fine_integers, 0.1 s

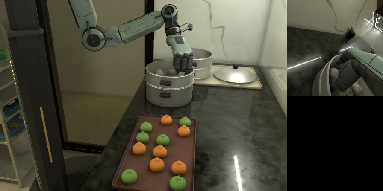R 447 -302 921, -1 -2 -100, -25 -97 3, 29, tips 19 23 149, 19 90 150, 8 52 86, -14 49 75. Base. Camera -247 -1131 1336, 46 77 -44, 86 -52 0
44705,-30176,92052,30914,-3956,-78,2924,1934,2255,14874,1905,8969,15039,833,5210,8559,-1356,4921,7508,0,0,0

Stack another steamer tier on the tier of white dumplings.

44706,-30179,92149,30914,-3956,-79,2997,1949,2227,14876,1904,8977,15036,831,5237,8762,-1308,4855,7850,1,2,-4
